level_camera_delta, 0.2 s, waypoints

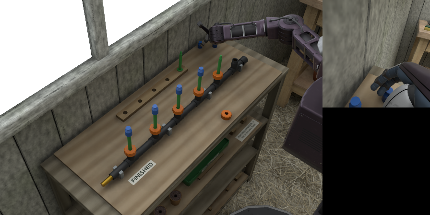R 200 1016 1313, -42 85 33, 63 0 78, 44, tips 13 11 104, 20 68 105, 6 68 105, -8 34 56, -18 32 50. Base. Camera 1960, 0 74 67, 100 -1 0

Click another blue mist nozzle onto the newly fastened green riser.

R492510511500505500501t499499500i501500500m500500500r500500500l501500499 B500500500
